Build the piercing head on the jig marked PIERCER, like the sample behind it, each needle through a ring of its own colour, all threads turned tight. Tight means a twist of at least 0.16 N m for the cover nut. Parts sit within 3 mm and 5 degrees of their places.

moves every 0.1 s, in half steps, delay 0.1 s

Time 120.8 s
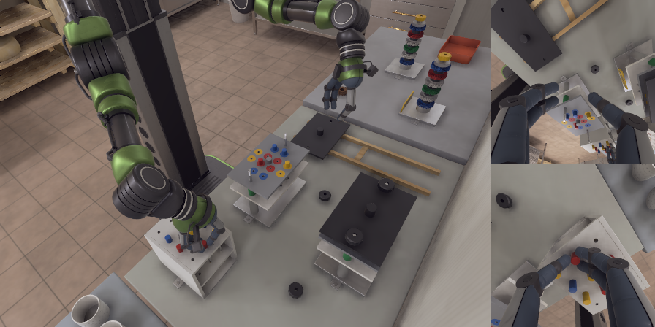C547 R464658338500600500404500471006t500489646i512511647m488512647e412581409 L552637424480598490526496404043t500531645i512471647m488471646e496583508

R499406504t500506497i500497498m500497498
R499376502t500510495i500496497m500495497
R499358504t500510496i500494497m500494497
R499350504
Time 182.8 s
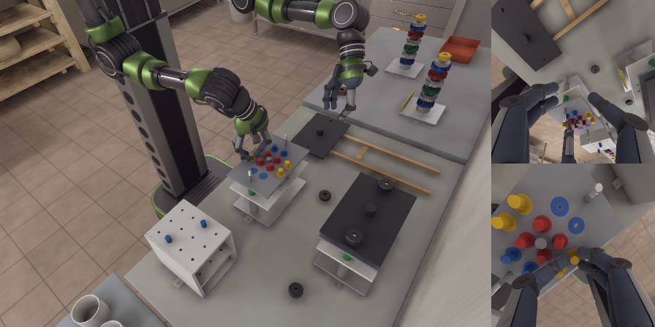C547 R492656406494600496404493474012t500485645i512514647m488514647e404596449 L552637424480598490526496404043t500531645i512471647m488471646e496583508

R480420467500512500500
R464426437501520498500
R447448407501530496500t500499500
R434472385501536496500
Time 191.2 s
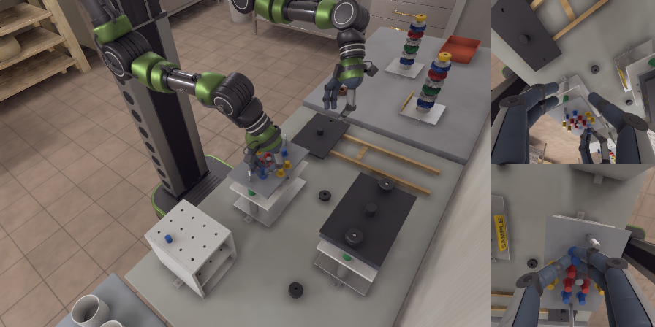C547 R500655388496600503408496539002t500490645i512509646m488509646e414593442 L552637424480598490526496404043t500531645i512471647m488471646e496583508

hold
hold
hold
hold
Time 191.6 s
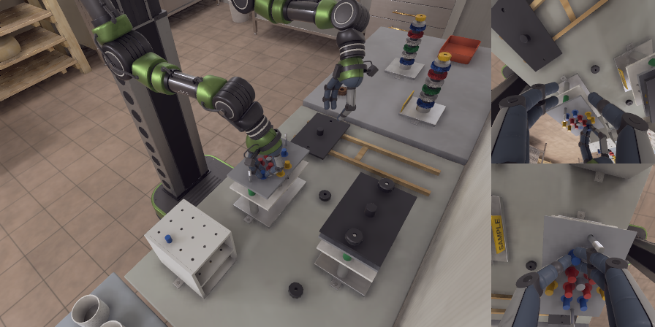C547 R500657388496600503408495539002t500490645i512509646m488509646e414593441 L552637424480598490526496404043t500531645i512471647m488471646e496583508

Rt500505498i500495498m500495498
Rt500502499i500498499m500498499
Rt500499500i500501500m500501500
Rt500498500i500502500m500502500
Rt500497500i500504500m500503500
Ri500503500m500503500
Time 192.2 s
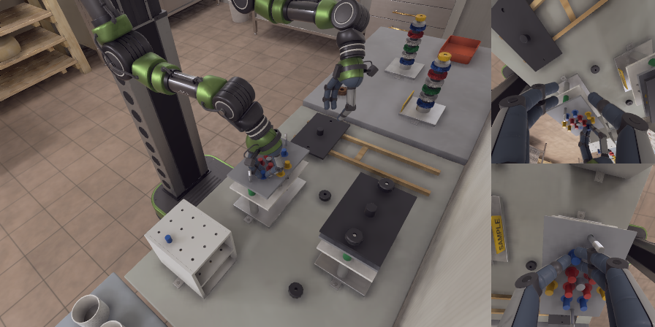C547 R500657388496600503408495539005t500488645i512511646m488511646e414593441 L552637424480598490526496404043t500531645i512471647m488471646e496583508

hold
Rt500499500i500501500
Rt500499500i500501500
R499496502t500499500m500501500
R499490502t500499500
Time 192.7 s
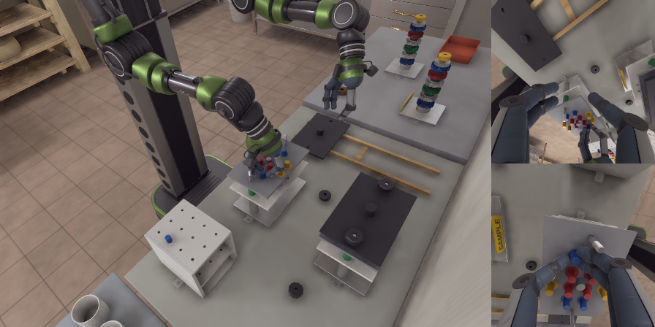C547 R500656388496600503408495539011t500486645i512514647m488514646e414593441 L552637424480598490526496404043t500531645i512471647m488471646e496583508

R497470501
R496444500
R488414493
R476394484t500498500i500502500m500502500
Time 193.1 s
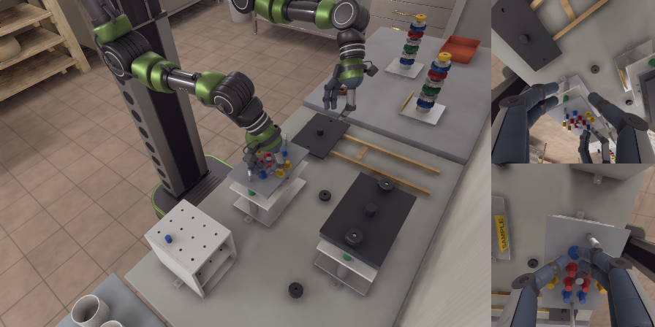C547 R500652388496600503408496539012t500485645i512514647m488514646e414593442 L552637424480598490526496404043t500531645i512471647m488471646e496583508

R453400465
R429422445498500499500
R407458429
R396488420
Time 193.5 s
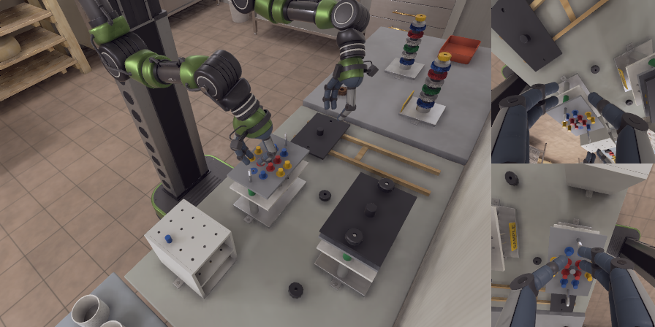C547 R493637382497600502408496539016t500483645i512516647m488516646e412594441 L552637424480598490526496404043t500531645i512471647m488471646e496583508

R389508415499500497500
R390516413
R388520413
R388522413498500499500
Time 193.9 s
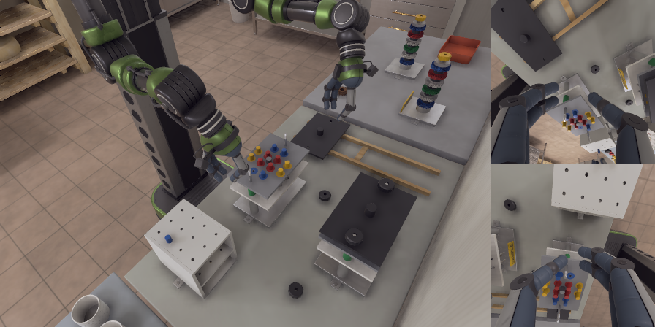C547 R474638367498600502408498539016t500483645i512516647m488516646e405595439 L552637424480598490526496404043t500531645i512471647m488471646e496583508

R388524413498500499500
R388522413496500499500
R390522413
R391524416
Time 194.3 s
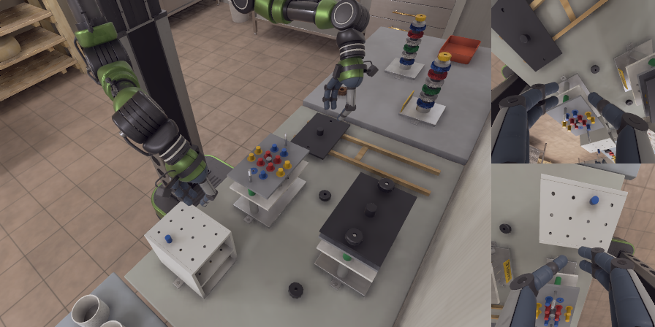C547 R459642355499600501408499539016t500483645i512516647m488516646e402595437 L552637424480598490526496404043t500531645i512471647m488471646e496583508

R405532428498500499500
R424544441
R450560464498500499500
R473570481
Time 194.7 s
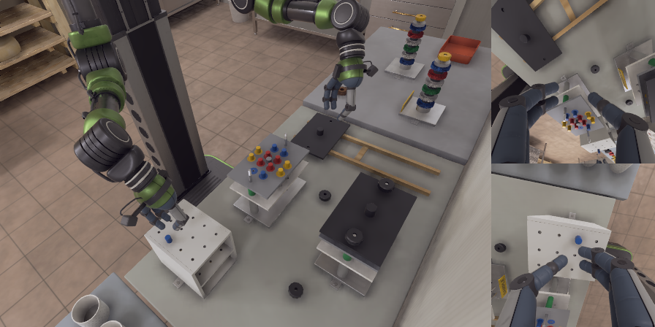C547 R444647343500600501408500539016t500483645i512516647m488516646e399594432 L552637424480598490526496404043t500531645i512471647m488471646e496583508

R489562494
R496548500
R499528502
R499514504
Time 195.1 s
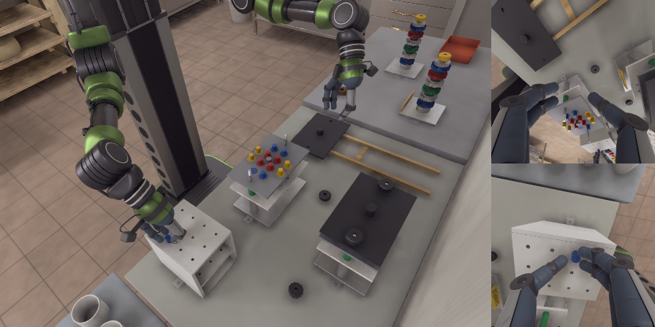C547 R442657342500600500408500539016t500483645i512516647m488516646e399593430 L552637424480598490526496404043t500531645i512471647m488471646e496583508

hold
hold
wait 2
R501496503t500504500i500495500m500495500
R501494503
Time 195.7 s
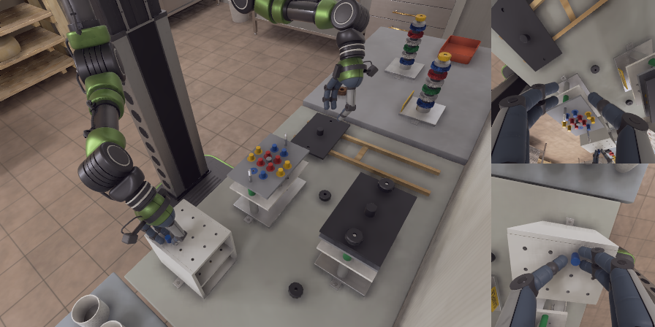C547 R442658342500600500408500539016t500483645i512516647m488516646e399593431 L552637424480598490526496404043t500531645i512471647m488471646e496583508

Rt500504500i500495500m500495500
R499490502t500504500i500495500m500495500
R499470502t500504500i500495500m500495500
R499442502t500499500i500499500m500495500
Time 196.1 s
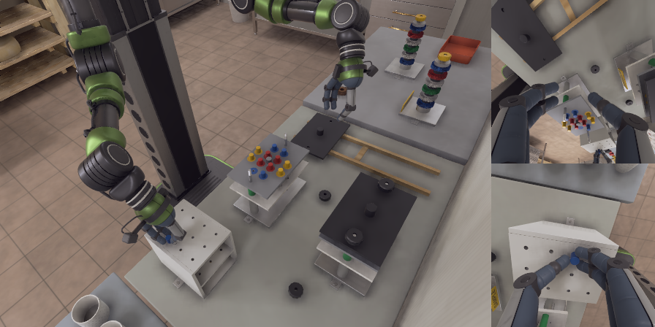C547 R442658342500600500408500539007t500487645i512511647m488511647e399593431 L552637424480598490526496404043t500531645i512471647m488471646e496583508

R499404502t500502499i500498499m500498499
R499376504t500506498i500495498m500497498
R499356504t500509497i500495498m500497498
R499350504t500508496i500494497m500496497
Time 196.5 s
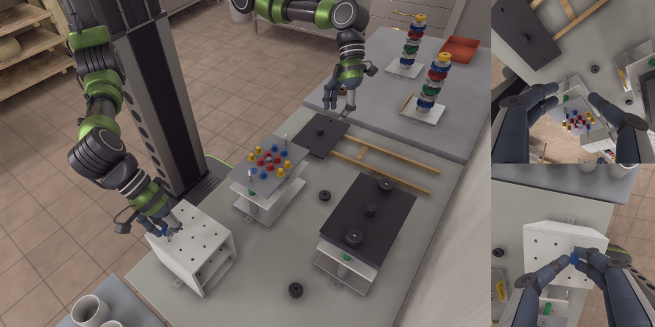C547 R442646342500600500408500539005t500488645i512510647m488509647e399593431 L552637424480598490526496404043t500531645i512471647m488471646e496583508

R502354507500498500500m500495498
R508366514500496500500t500507497i500492497m500494498
R530398535502488501500
R553432558501480503500i500493498
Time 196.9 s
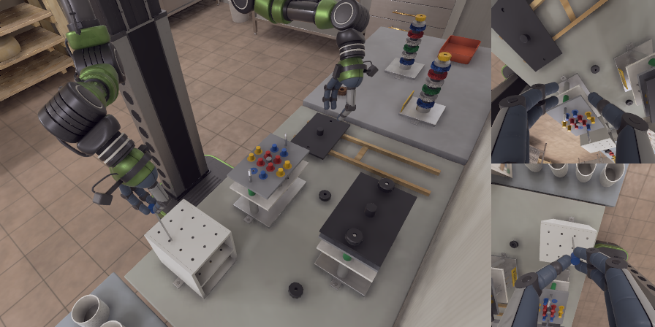C547 R443624342500600499408500539003t500490644i512509646m488509646e400592428 L552637424480598490526496404043t500531645i512471647m488471646e496583508

R577462585501472503500
R592478601499466502500
R602484609499462502500
R605486612501460503500
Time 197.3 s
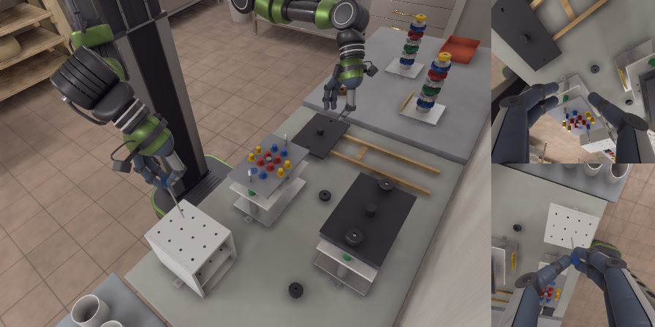C547 R455615354499600499403499524002t500489645i512509647m488509646e404593431 L552637424481598490526496404043t500531645i512471647m488471646e496583508

R605490612501460503500
R605490612501460503500
R605490612501460503500
R605488612501460503500
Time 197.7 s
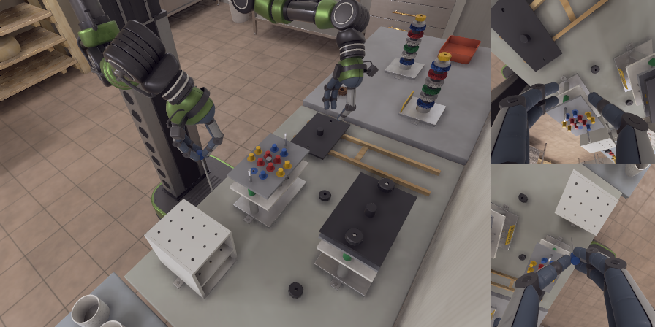C547 R472613371497600499400497503002t500489645i512509647m488509646e408593435 L552637424480598490526496404043t500531645i512471647m488471646e496583508

R603488612501460503500
R597494605501462503500
R579516585501470503500
R558540562502478501500
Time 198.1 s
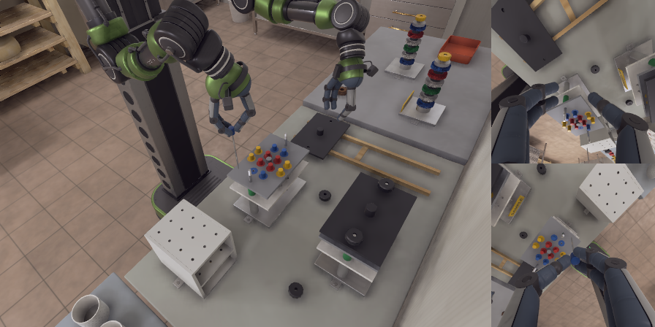C547 R488612388495600498402495481002t500489645i512509647m488509646e415592437 L552637424480598490526496404043t500531645i512471647m488471646e496583508

R531560537
R513566518
R502550507500498500500
hold
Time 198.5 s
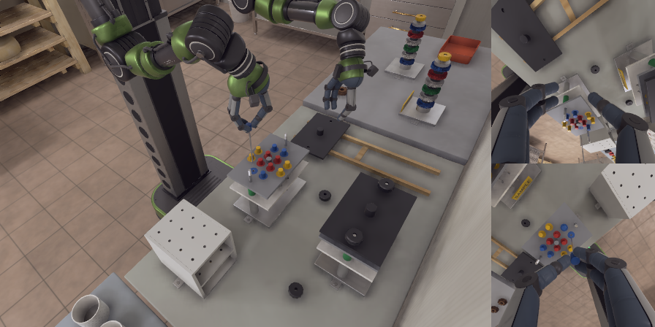C547 R493620394494600499403494475002t500489645i512509647m488509646e414593439 L552637424480598490526496404043t500531645i512471647m488471646e496583508

hold
hold
hold
hold
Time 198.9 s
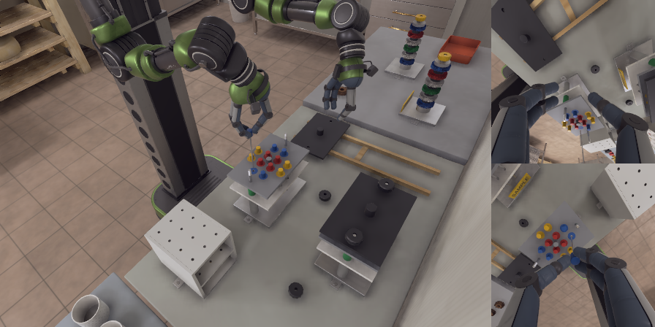C547 R494623394494600498404494474002t500489645i512509647m488509646e414593440 L552637424480598490526496404043t500531645i512471647m488471646e496583508

R498504499
R499508497
R499510497
R498508499
R497510501
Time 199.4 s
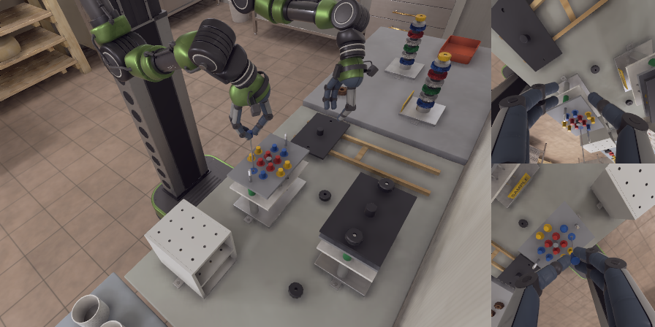C547 R494625393494600498404494474002t500489645i512509647m488509646e414593440 L552637424480598490526496404043t500531645i512471647m488471646e496583508

R497512501
R497510501
hold
hold
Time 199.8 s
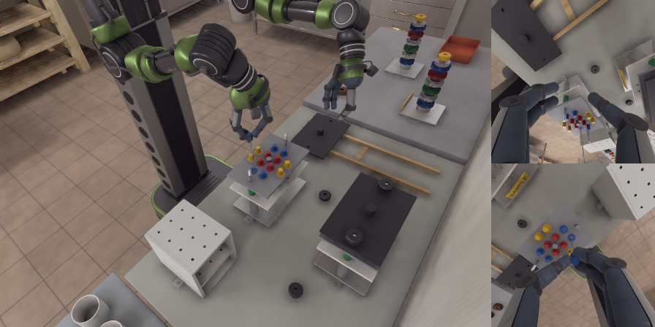C547 R493626393494600498404494474002t500489645i512509647m488509646e413593440 L552637424480598490526496404043t500531645i512471647m488471646e496583508

R499500502
hold
hold
R497514503499500497500
R493532506497500497500
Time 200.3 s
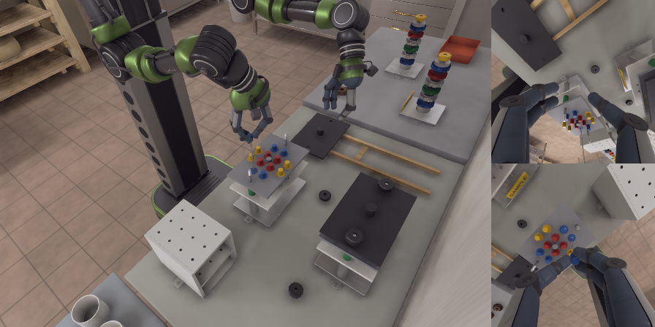C547 R494627393495600498404494474002t500489645i512509647m488509646e413593440 L552637424480598490526496404043t500531645i512471647m488471646e496583508

R493552506498500495500
R494562504
R497568503
R499570502
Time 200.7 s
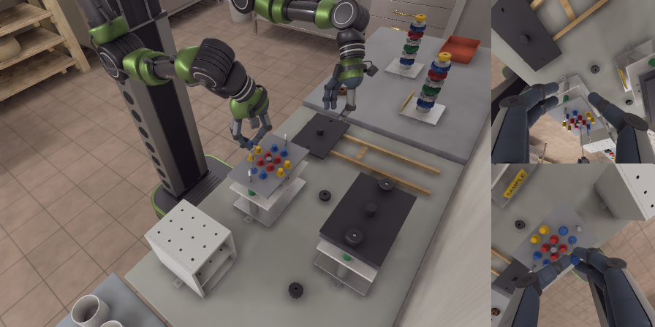C547 R493636394497600497403496474002t500489645i512509647m488509646e410594443 L552637424480598490526496404043t500531645i512471647m488471646e496583508

R501578503499500502500
R501586503
R499580502
R499568502499500502500
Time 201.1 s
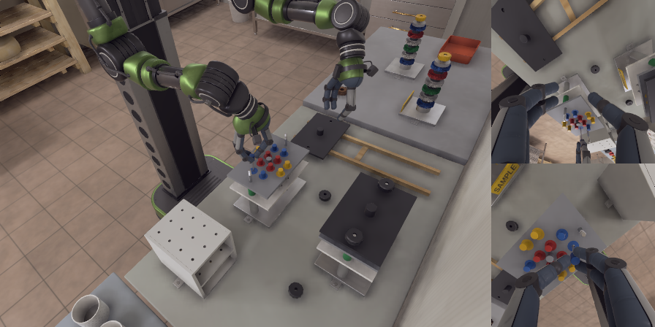C547 R493649394496600497403495474002t500489645i512509647m488509646e410595443 L552637424480598490526496404043t500531645i512471647m488471646e496583508

R499550502
R499536502
R499522502
hold
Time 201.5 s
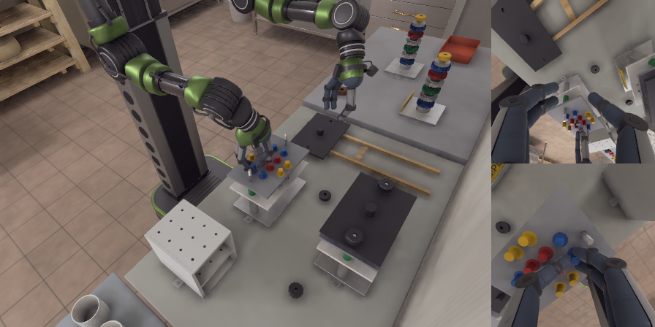C547 R493656394495600497404494474002t500489645i512509647m488509646e410594443 L552637424480598490526496404043t500531645i512471647m488471646e496583508

hold
R497500501
hold
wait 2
L493508523499504497500t500496500i500504500m500503500
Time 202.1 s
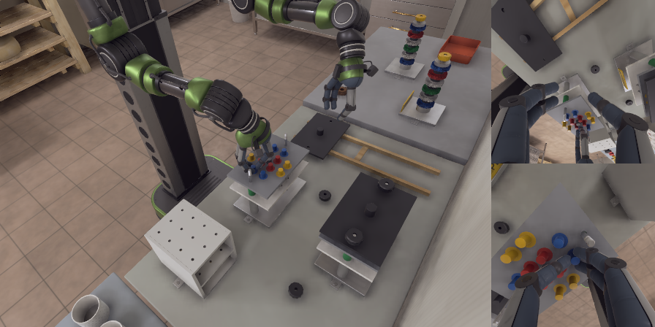C547 R493656394495600497404494474002t500489645i512509647m488509646e410594443 L552637424480598490526496404043t500531645i512471647m488471646e496583508

Rt500504498i500496498m500497498 L487520546500510496500i500505500m500504500
R499496502t500499500i500502499m500502500 L478538580498518493500t500496500i500505500
R499488502t500496501i500505500m500505500 L472550603499526491500t500500501i500501500m500499500
R497468503t500495501i500505500m500506500 L468558618500530489500t500496499i500503499m500503500
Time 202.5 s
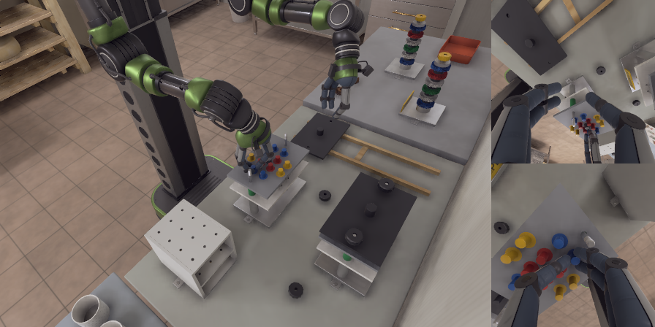C547 R493656394495600497404494474006t500488645i512511646m488511646e410595443 L550642434483598491518494402036t500527645i512475646m488474646e492587514

R493448502500502500500t500494501i500506500m500506500 L465562626500532489500t500497500i500501500
R480444501503508497500t500488500i500512500m500512500 L464564628500532489500t500495499i500504500
R466452500508516495500t500484500i500516500m500516500 L464564628500532489500t500499501i500500501m500501501
R444470500515526493500 L465564626500532489500t500495499i500504499m500503499
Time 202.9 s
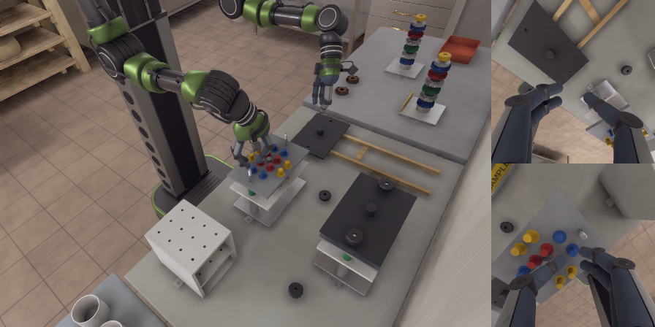C547 R492649394496600498403495476024t500479646i512519647m488519646e409595443 L546650451487599493503494400030t500524645i512477646m488477646e485592524

R428482498519536490500t500493500 L465562626502532490500t500501500i500499500m500500501
R415492500523540490500 L465564626502532490500t500502500
R411496498525544490500 L464564628504532491500m500499501
R408498499526544493500 L464564628504532489500
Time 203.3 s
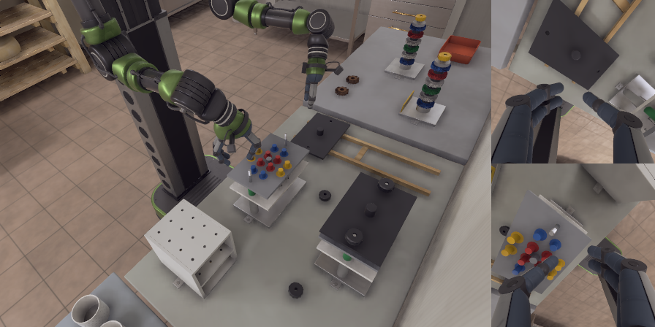C547 R480647394503599510400503497044t500469646i512530647m488530646e399597449 L540662473492600495483494402030t500524645i512477646m488477647e473597536

R411498498526542495500 L464564628504532489500
R423498499521536495500 L465564626504532489500
R440498501519528496500 L467562622504530491500
R461500500511518498500 L471552605503526493500
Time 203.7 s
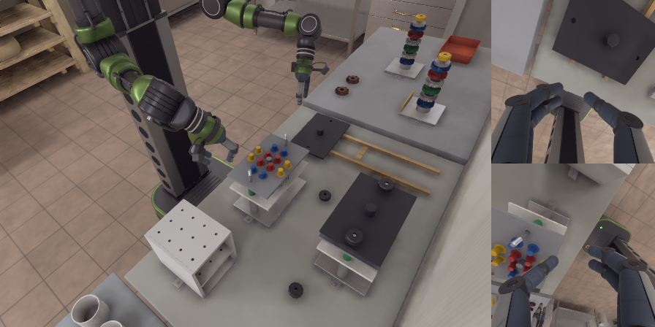C547 R468646394509597521402505518044t500469646i512530647m488530646e393598454 L535672493498600498467497406031t500525645i512477646m488477647e464598542

L478540581502520494500
L485526552503514497500
hold
hold
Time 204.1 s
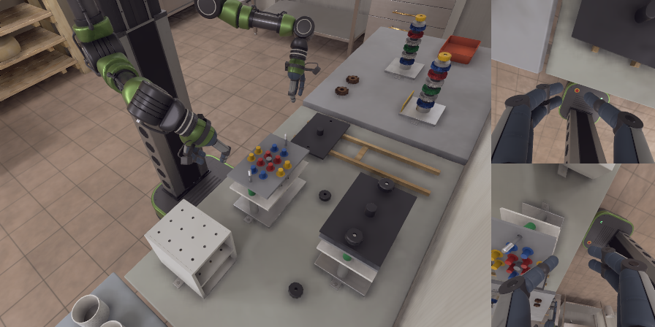C547 R465646394510597524403505523044t500469646i512530647m488530646e392598455 L533677503500600499458499409031t500525645i512477646m488477647e461598543

L497500503
hold
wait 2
R499498502
B503499500
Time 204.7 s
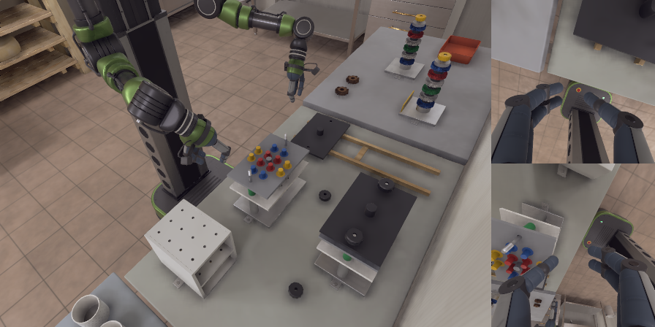C547 R465646394510597524403505523044t500469646i512530647m488530646e392598455 L533677504500600500458500409031t500525645i512477646m488477647e460598543

B512495500
B524489500
B536483500
B545479500
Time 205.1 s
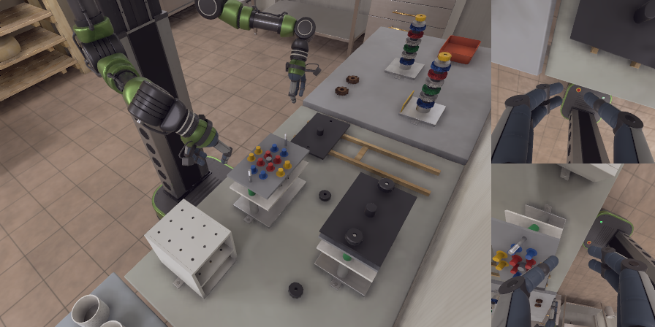C547 R467645391511597523403505523044t500469646i512530647m488530646e394598450 L534677500500600499458499409031t500525645i512477646m488477647e463598539

B551476500
B553475500
B551476500
B545479500
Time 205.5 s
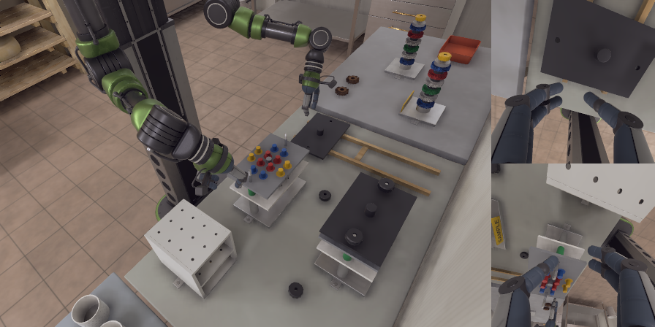C547 R479647366510597524403505523044t500469646i512530647m488530646e407598425 L546678475500600500458500409031t500525645i512477646m488477647e475598513

B536483500
B525489500
B512495500
hold
